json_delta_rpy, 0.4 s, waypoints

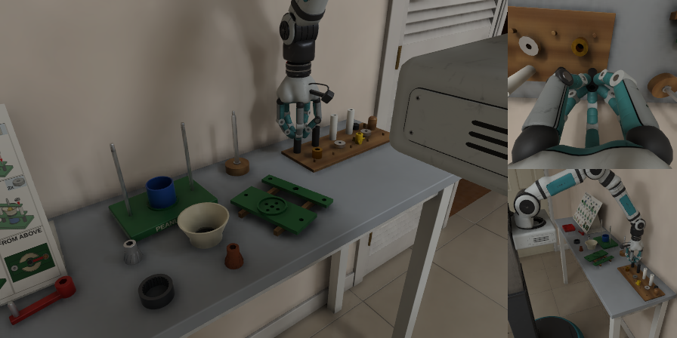R 641 -87 915, 0 0 -100, 78 63 0, 14, tips 0 -17 146, 16 -6 146, 8 11 146, -8 11 147, -14 -5 146. Base. Camera -6 458 1288, 74 -46 -49, -55 -83 -4

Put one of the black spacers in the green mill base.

{"arm": {"position": {"x": 0.5, "y": -0.4, "z": 6.1}, "grip": 0.00, "thumb": {"thumb_x": 0.0, "thumb_y": 9.8, "thumb_z": -5.3}, "index": {"index_x": -12.4, "index_y": 4.0, "index_z": -7.5}, "middle": {"middle_x": -7.1, "middle_y": -11.1, "middle_z": -7.1}, "ring": {"ring_x": 9.2, "ring_y": -13.0, "ring_z": -9.2}, "little": {"little_x": 13.4, "little_y": 5.0, "little_z": -8.1}}, "base": {"forward": 0.0, "left": 0.1, "turn_left": 0.0}}
